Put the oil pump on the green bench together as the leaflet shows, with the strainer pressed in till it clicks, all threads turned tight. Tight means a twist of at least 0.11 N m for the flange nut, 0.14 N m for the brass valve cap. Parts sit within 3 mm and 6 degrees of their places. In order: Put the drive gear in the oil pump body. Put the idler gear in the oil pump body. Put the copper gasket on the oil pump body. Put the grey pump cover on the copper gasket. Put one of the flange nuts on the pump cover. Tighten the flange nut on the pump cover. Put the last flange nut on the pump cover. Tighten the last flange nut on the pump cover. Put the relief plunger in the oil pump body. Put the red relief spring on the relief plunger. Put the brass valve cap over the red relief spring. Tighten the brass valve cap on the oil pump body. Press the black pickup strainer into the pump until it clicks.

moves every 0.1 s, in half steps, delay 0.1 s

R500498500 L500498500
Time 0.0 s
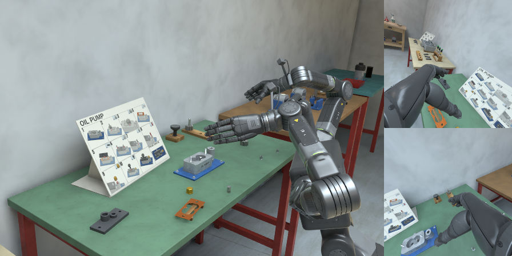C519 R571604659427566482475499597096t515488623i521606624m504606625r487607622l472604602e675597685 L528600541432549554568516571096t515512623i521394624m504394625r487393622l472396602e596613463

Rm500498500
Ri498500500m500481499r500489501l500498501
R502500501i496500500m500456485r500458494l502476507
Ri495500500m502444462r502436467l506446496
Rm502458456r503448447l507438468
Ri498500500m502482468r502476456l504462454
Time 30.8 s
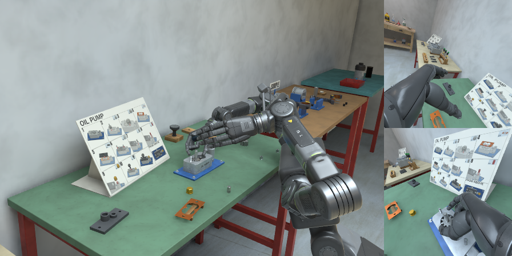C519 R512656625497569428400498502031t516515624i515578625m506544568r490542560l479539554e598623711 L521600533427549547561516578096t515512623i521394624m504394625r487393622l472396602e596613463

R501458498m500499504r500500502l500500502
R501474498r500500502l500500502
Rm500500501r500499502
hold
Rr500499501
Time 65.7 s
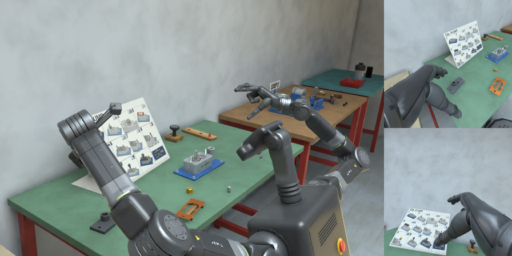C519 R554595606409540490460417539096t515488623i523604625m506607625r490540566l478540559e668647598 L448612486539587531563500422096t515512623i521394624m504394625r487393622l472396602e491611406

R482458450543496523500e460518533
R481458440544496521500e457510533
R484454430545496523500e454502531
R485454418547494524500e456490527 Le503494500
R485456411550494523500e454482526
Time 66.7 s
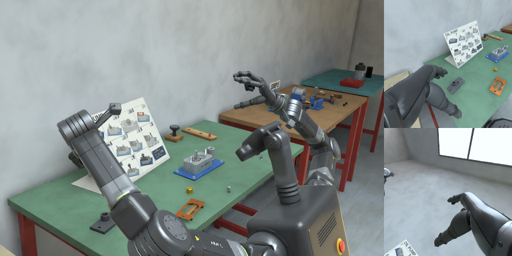C519 R540578569401515498486405471096t515488623i523604625m506607625r490540566l478540559e644643612 L448612486539587531563500422096t515512623i521394624m504394625r487393622l472396602e491612406

R374596487429496424500e409444511
R390608485431506424500e412448503
R411608483439516427500e416450497
R430606482448524431500e421450490
R446604483456530437500e427452485
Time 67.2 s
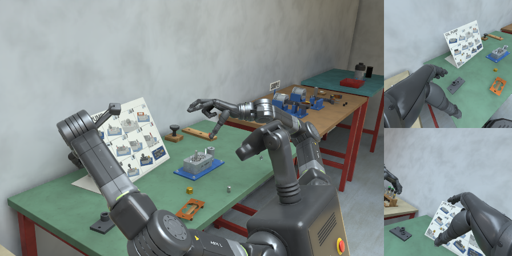C519 R512606564429565475430433524096t515488623i523604625m506607625r490540566l478540559e621629614 L447612486539587531563500422096t515512623i521394624m504394625r487393622l472396602e492611406

R458600487465534443500e432456481
R471588492474536450500e437458478
R482580494481536454500e443462477
R491568499486536461500e450464474
R497558500492534467500e456470476
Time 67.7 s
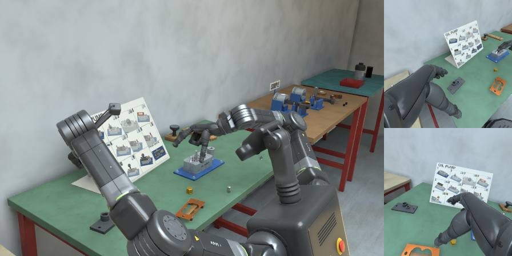C519 R504631561457586472423480560096t515488623i523604625m506607625r490540566l478540559e604618609 L447612486539586532563500422096t515512623i521394624m504394625r487393622l472396602e492611405

R500548503495532472500e460474477
R505540503497528476500e467474477
R507530505498524482500e474482481
R507522505499518487500
R505516503501512491500
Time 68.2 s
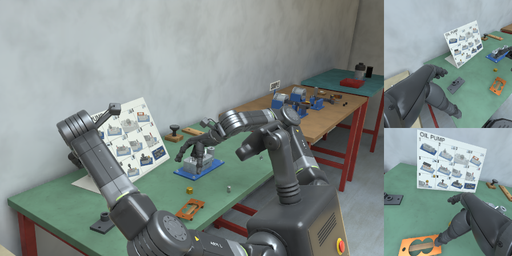C519 R504643562470593478439499579096t515488623i523604625m506607625r490540566l478540559e596611604 L448612486539586532563500422096t515512623i521394624m504394625r487393622l472396602e492611406

R505506503502508494500
R504500501
hold
hold
hold
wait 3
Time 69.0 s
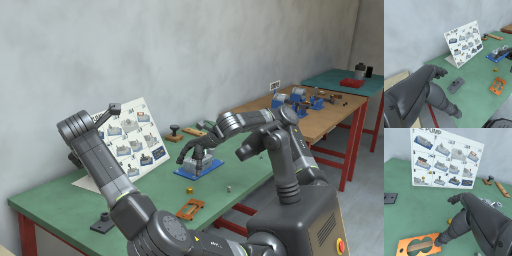C519 R505645563472594480443500582096t515488623i523604625m506607625r490540566l478540559e593610602 L447612486539586532563500422096t515512623i521394624m504394625r487393622l472396602e492612406

R503498502
hold
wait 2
R504502491502494497500t500504501i501495501m500495500
R504510481506486495500t500509502i501490501m500490500
R504520471510478490500t500512501i500489500m500488500
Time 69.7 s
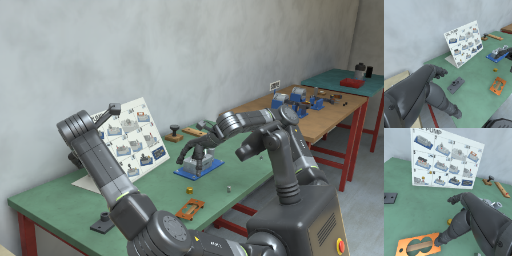C519 R505645562473594480441500581096t515489623i523603625m506606625r490540566l478540559e593610602 L447612486539586532563500422096t515512623i521394624m504394625r487393622l472396602e492612406

R506526465514474488500t500513500m500488500
R507532459515470486500t500510500i500494499m500490500
R506536457516470487500i500498500m500496500r500500499
R506542457515470489500t500502500m500499500r499500500e470498486
R507544456515470489500t500505500i500498500m500498500r499500500
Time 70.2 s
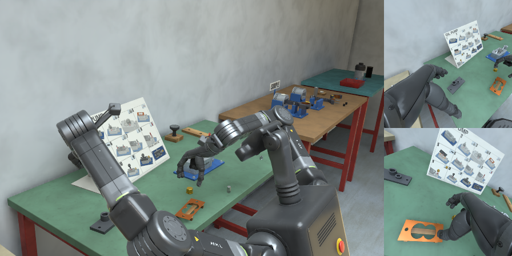C519 R506653553488598488424499565069t515505625i524589625m506589625r490540566l478540559e587610600 L447612486539586532563500422096t515512623i521394624m504394625r487393622l472396602e492612406

R509546457514472490500t501516499i500492500m500492499r500500498l501500498
R508546461513476492500t500501500i500500499m500499500r501500500l501500500
R506540470512480494500t500495500i500501500m500501500
R505530476508486496500i500503500
R505516486
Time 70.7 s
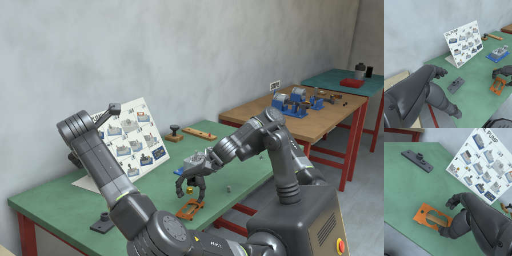C519 R508665543498600499411499545061t515511625i524587625m506587625r490540565l479539559e579610596 L447612486539586531563500422096t515512623i521394624m504394625r487393622l472396602e492612406

hold
R503498502500500500500
hold
R502498501
R503500500
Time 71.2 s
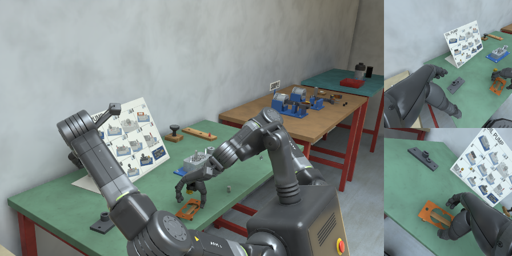C519 R508667542499600500410499543066t515506625i524588625m506587625r491540566l479539559e577611596 L448612486539586532563500422096t515512623i521394624m504394625r487393622l472396602e492611406

R503512500
R502526501
R500530500
R500526500
R503514500
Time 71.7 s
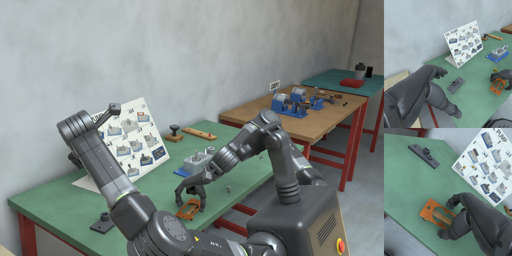C519 R508672542499600500410499543066t515506625i524588625m506587625r491540566l479539559e576613596 L447612486539586532563500422096t515512623i521394624m504394625r487393622l472396602e492611406

R504504501
Re501496498
hold
hold
hold
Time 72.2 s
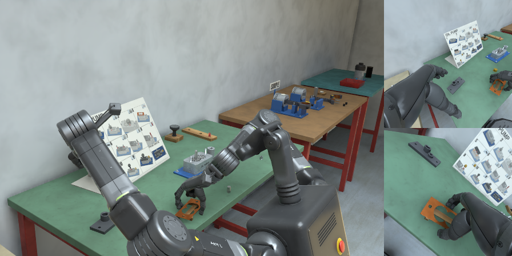C519 R508674542499600500410499543066t515506625i524588625m506587625r491540566l479539559e575613596 L448612486539586532563500422096t515512623i521394624m504394625r487393622l472396602e492611406

hold
Rt499504500i500495500m500495500
hold
Ri500495500m500495500
Rt500504500i500496500m500496500
Rt500504500
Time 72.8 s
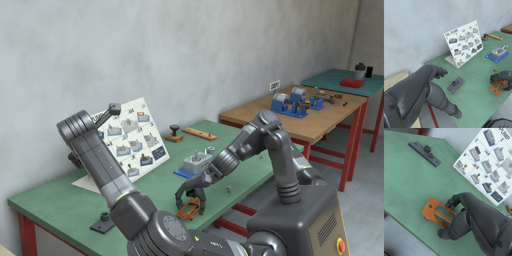C519 R508674542499600500410499543060t515507625i524583625m506583625r491540566l479539559e575613596 L448612486539586532563500422096t515512623i521394624m504394625r487393622l472396602e492611406

Rt500504500
Rt500505500i500499500
hold
Rt500501500
Rt500504500i500497500m500497500r499500499l500500499
Rt500504500r499500497l500500498
Rt500505500l500500497
Rt500505500i500498500m500498500r500500497
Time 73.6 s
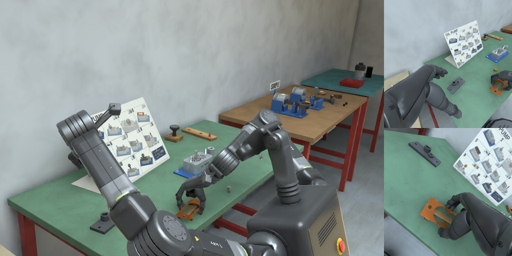C519 R508674542499600500410499543053t515510624i524578625m506578625r490540565l479540558e575613596 L447612486539586532563500422096t515512623i521394624m504394625r487393622l472396602e492611406

Rr500501498l500500498
Rt500505500i500498500r500501498
Rt500505500m500498500
hold
R502488501t500504500m500499500r500500501
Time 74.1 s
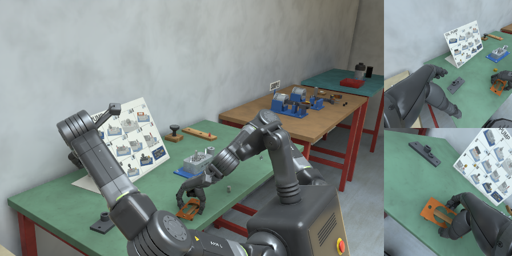C519 R508674542499600500410499543051t515511625i524577626m506577625r490541561l478540555e575613596 L448612486539586532563500422096t515512623i521394624m504394625r487393622l472396602e492611406

R500468503l500500501
R502450521t500502500r500500502
R507442552502502501500t500501500l501500502
R510442579502506501500r500500502
R510448593500508500500e564506534
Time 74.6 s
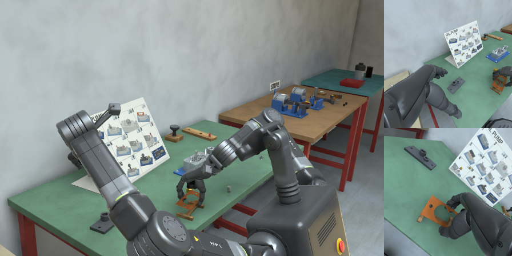C519 R508666547499600501410499543048t515513625i524577626m506576625r490541563l478540557e581612598 L447612486539586532563500422096t515512623i521394624m504394625r487393622l472396602e492611406

R510456600500506500500e566510532
R510464603500506500500l500500501
R511468606502508501500
R512474607502508501500
R511476609500508500500
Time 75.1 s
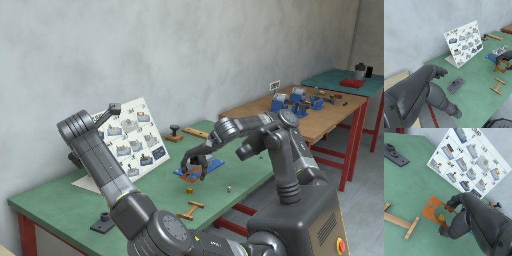C519 R510655572499600501413498549048t515513625i524577626m506576625r490541564l479540558e597615607 L448612486539586532563500422096t515512623i521394624m504394625r487393622l472396602e492611405

R511476609500508500500e540520516
R511478606502506501500e533516512
R511482606502506501500e532516510
R512488607500508500500
R511494606
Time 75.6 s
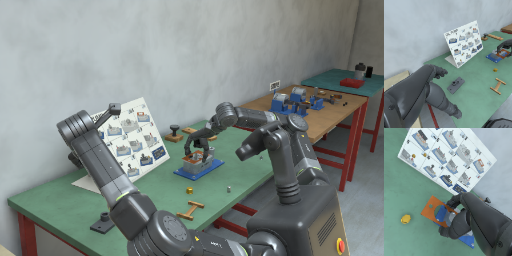C519 R512650601499600501416498554048t515513625i524577626m506576625r490541564l479540558e607621611 L448612486539586532563500422096t515512623i521394624m504394625r487393622l472396602e492612406

R510500600502506501500
R508504592502506501500
R508510572
R506520543502502501500t501500500
R504520518
